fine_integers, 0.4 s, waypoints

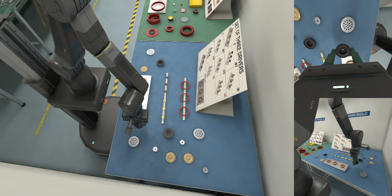R 406 -193 83, 0 0 -100, -100 0 0, 49. Base. Camera 551 -449 840, -14 46 -88, 99 13 -9
40624,-19313,8328,22190,-22202,55,4905,0,0,0

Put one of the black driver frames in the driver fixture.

37920,-9339,8146,22227,-22223,-18,4162,16,-7,4
